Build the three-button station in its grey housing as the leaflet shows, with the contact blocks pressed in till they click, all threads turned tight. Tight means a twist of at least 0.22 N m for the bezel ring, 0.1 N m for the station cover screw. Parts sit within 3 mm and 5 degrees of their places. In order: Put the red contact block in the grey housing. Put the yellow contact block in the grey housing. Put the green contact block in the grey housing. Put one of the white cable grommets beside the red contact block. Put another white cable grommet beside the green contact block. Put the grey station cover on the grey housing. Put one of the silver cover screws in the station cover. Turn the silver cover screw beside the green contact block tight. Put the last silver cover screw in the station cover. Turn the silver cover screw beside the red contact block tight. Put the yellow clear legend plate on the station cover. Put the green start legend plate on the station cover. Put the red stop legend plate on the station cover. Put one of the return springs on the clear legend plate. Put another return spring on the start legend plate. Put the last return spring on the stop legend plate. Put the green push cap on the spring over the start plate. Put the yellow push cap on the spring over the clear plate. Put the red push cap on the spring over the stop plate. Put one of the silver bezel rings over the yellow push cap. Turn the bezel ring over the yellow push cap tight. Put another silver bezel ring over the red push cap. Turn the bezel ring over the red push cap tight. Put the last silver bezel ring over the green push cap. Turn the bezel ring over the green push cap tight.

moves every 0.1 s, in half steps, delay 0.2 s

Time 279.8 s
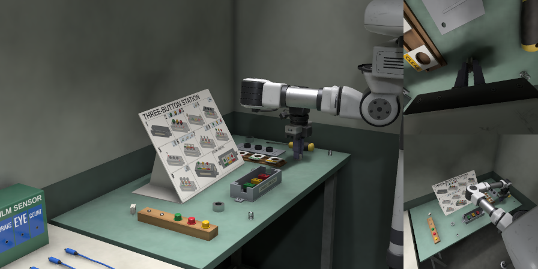C516 R591665746500600500568500573012e544589671

R487436481502498501500e489472470
R474418462500496500500
R452432430500492500500
R435464403500492500500
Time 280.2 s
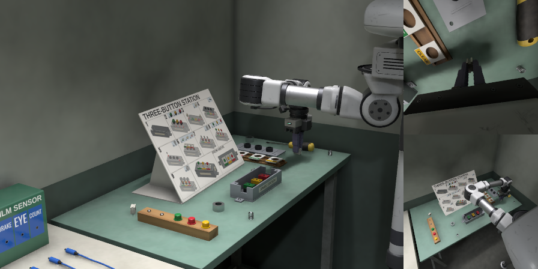C516 R589654742500600501568500574012e543583665

R424490386500490500500
R420498380498490499500
R422500379497490500500
R422500382499490502500e509498350
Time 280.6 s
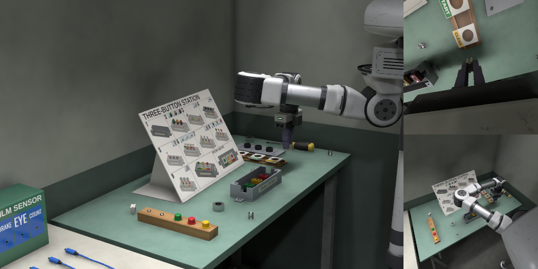C516 R574649721500600501562499578012e538579638

R429500392500490500500
R438502409500492500500
R459508440
R480514468499498502500
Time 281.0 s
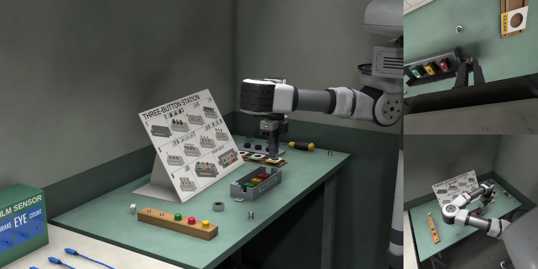C516 R560649698500600501557499582012e541579610

R493518489
R497516497
R499510502
hold
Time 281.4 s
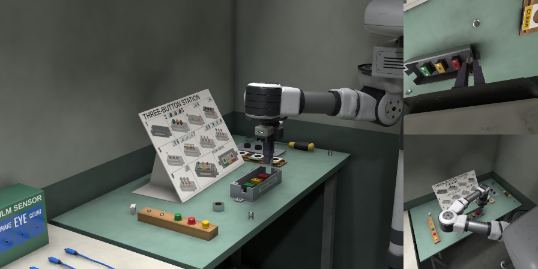C516 R557652694499600501556500583012e542580606

hold
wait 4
R502504501498498499500
R505506504497498497500
R505506504
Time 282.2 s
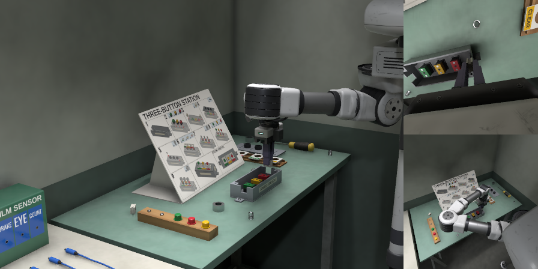C516 R557653694499600500556500583012e542580606

R500504503498500499500
R500504500
R500504500
R500504500
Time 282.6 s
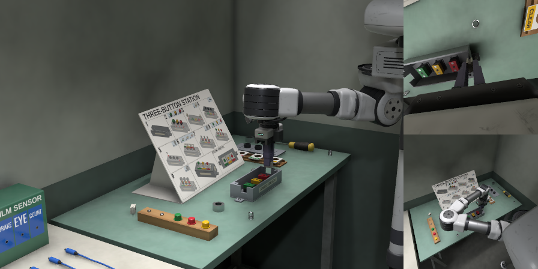C516 R558654695500600499556501583012e542581608

R499504502
R500502500
R501502498
R501502498
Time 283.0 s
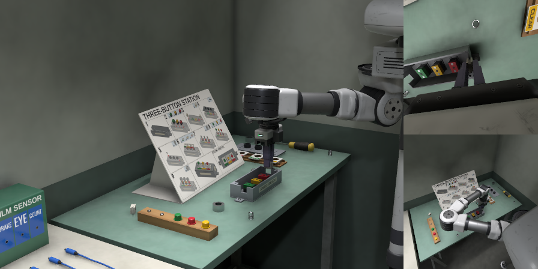C516 R558655695500600499556501583012e542581608

R500504500
hold
hold
hold
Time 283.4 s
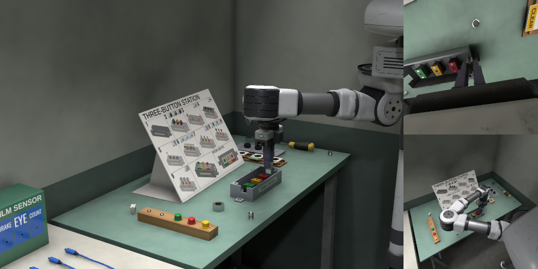C516 R558655695500600499556501583012e542582608

R500508500
R500516500
R500520500
R500516500
R500512500
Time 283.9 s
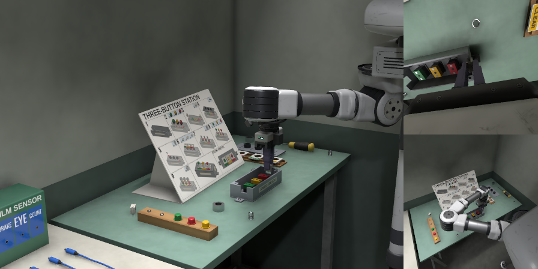C516 R558658695500600499556501583012e541583608

R500508500500500500510
R500504500500500500509
hold
R500502500
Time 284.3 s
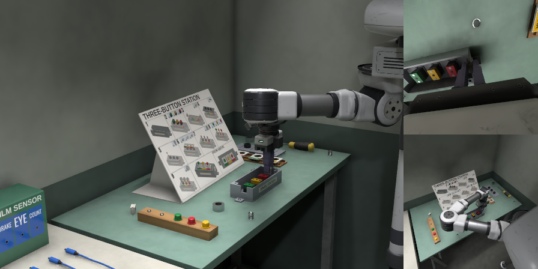C516 R558660695500600499556501583013e541584609

hold
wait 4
R500486500
R498472499
R491456492500502500500
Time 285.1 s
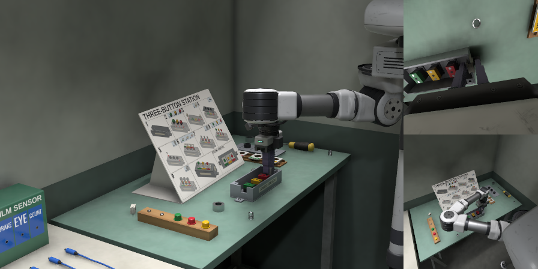C516 R558660695500600499556501583021e541583608

R479452482500506500510
R455466460500514500500
R431486439500522500500e529500425
R410498424500526500500
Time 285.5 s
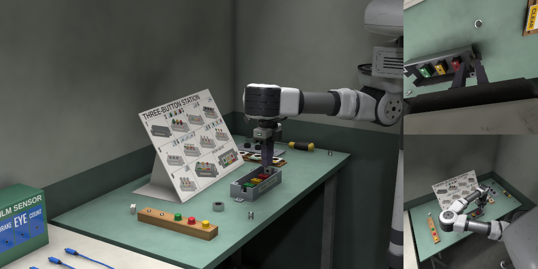C516 R555651692500600499558501581022e544579603

R401500416500528500500
R396500412500530500500
R393500412500532500500
R392500414500532500500
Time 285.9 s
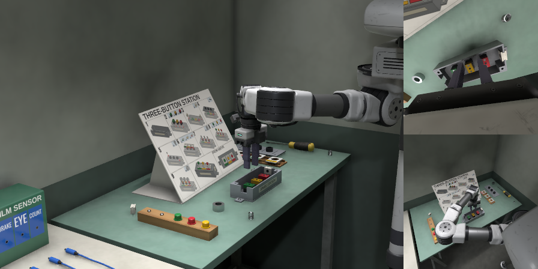C516 R537650677500600499572501569031e552580587

R394502415500530500500
R392502417500530500500
R391500418500532500500
R388500421502532501500
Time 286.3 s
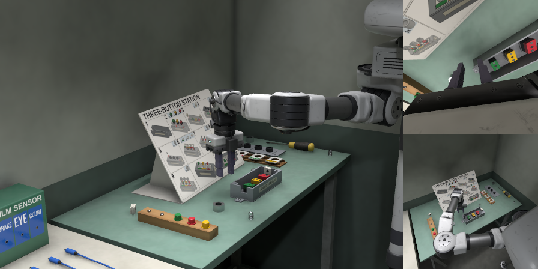C516 R512651657500600499587500550031e557581579

R387500423502532501500
R383502427500530503500
R381500430499532502500
R377500438499532502500
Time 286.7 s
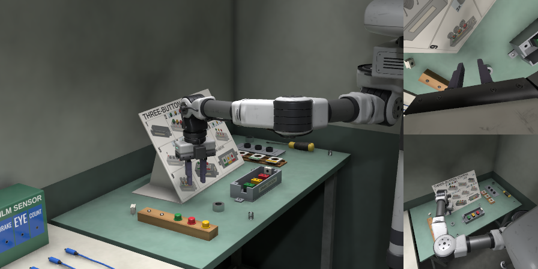C516 R492650642500600500595500532031e556584580

R375500449500530500500
R381502473499528502500
R390504494499526502500
R416514513499520502500
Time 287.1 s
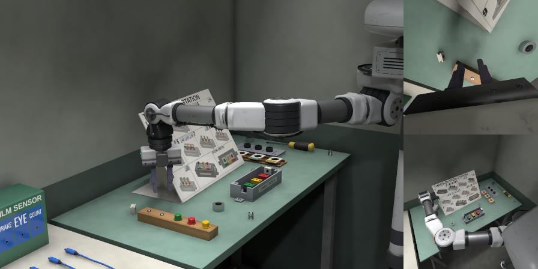C516 R465650629501600500600499510031e547587594

R446530527500514503500
R472536526500510503500
R487530515
R496518505
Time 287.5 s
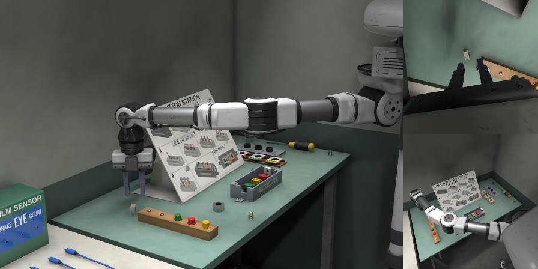C516 R453655632501600501600499499031e540592612

R500508503499500502500
hold
hold
hold
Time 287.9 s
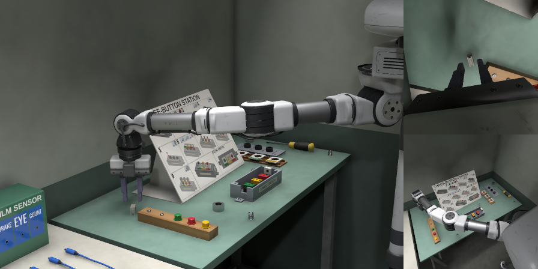C516 R452658633500600500600500498031e540593612

R498512499500498500500
R498524496
R500534497
R498532499
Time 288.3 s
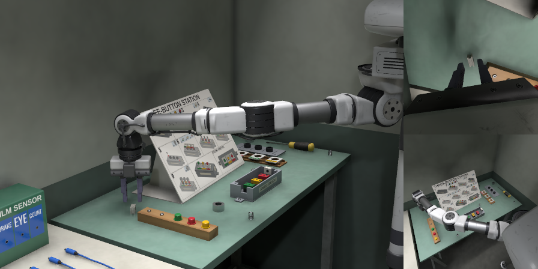C516 R452660633500600500600500499031e540594613

R500524500
R500516500
hold
hold
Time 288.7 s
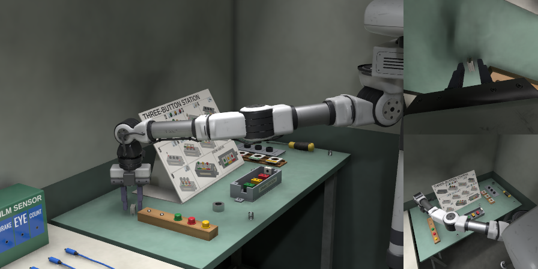C516 R452665633500600500600500499031e540597614

hold
R500500500500500500476
hold
hold
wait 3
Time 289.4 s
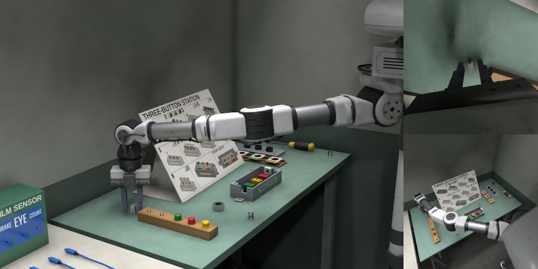C516 R452665633500600500600500499018e540597614

hold
hold
R500500500500500500504
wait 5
R500484500
R504466498500498500500
R521436494500492500500
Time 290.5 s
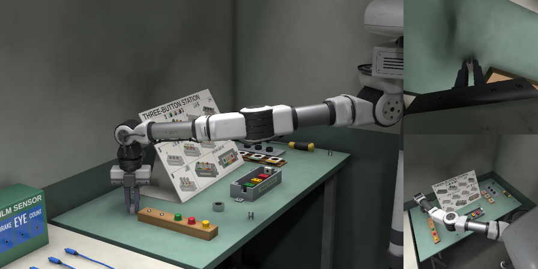C516 R452665633500600500600500499012e540596614

R543420489500486500500
R574434484500476500500
R599464482501468498500
R621488484501462498500e569482378
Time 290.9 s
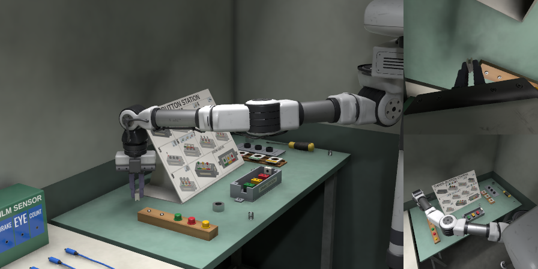C516 R460651631499600500600501508012e544588599

R636496492501458498500e573490389
R645500505501454498500e573490405
R646500519503454497500e566484425
R642498534501454498500e555484444
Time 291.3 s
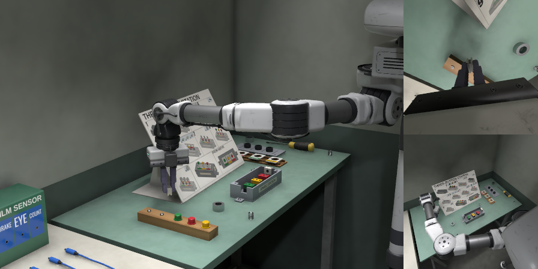C516 R486650629499600500593501536012e559584576

R637500545501454498500e545484459
R633500560501454498500e530488473
R627502570501454498500e513488490
R610500575501458498500
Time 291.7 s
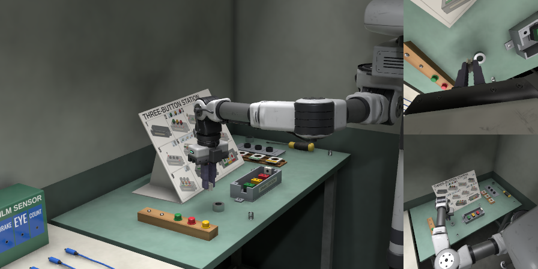C516 R513650638499600500577501564012e569581567

R592500570500462497500
R564504554501472498500
R537512531500484500500
R515518513
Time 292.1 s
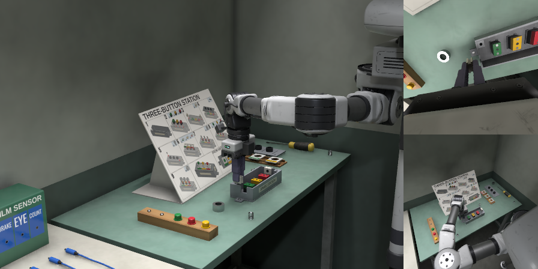C516 R532650651499600500558501581012e567579569

R503516505
R500512503
hold
hold
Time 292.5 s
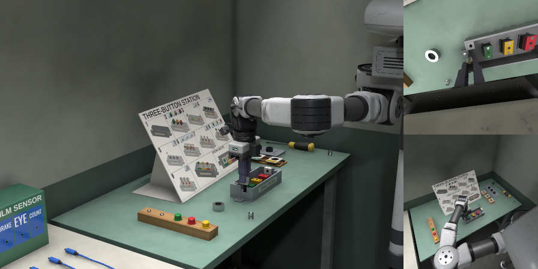C516 R534653653499600500556500583012e566580569

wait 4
R498504499
R497506497500500497500
R498506499
R500504500
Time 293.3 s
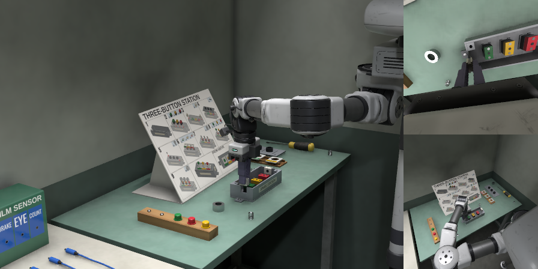C516 R534654653500600500556500583012e566580570

R500504500
R500504500
R500504500
R500504500
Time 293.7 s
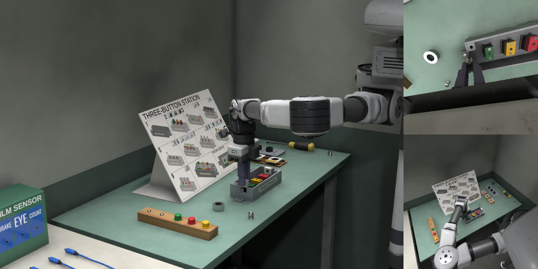C516 R534655653500600500556500583012e566581570

hold
R501504498
hold
R500506500
hold
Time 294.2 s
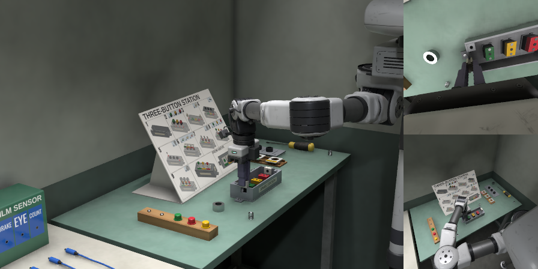C516 R534655653500600500556500583012e566581570

hold
hold
R500508500
R500516500
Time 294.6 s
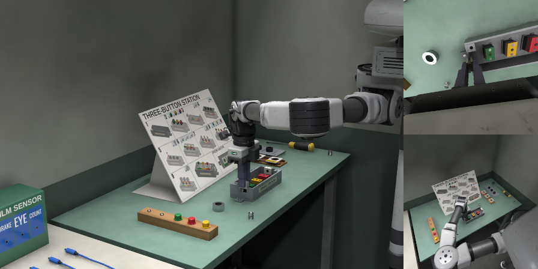C516 R534656653500600500556500583012e565581570

R500520500
R498516499
R500512500
R500508500500500500510
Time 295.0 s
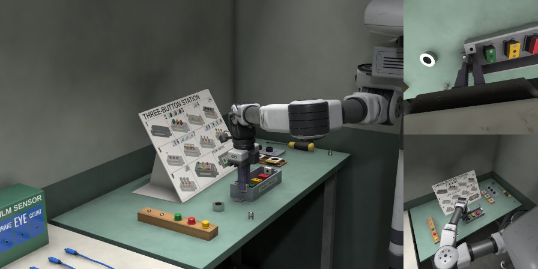C516 R534659653500600500556500583012e565583570

R500506500500500500509
hold
hold
hold
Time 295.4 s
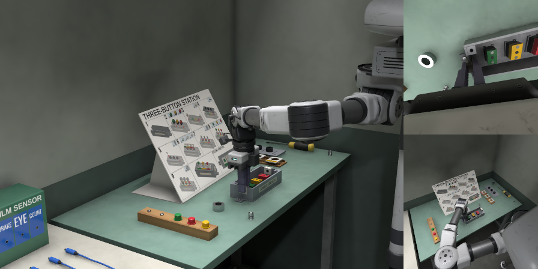C516 R534660653500600500556500583019e565584570

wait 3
R500484500
R500468503500498500500
R504454514500494500500
R507454532500488500516
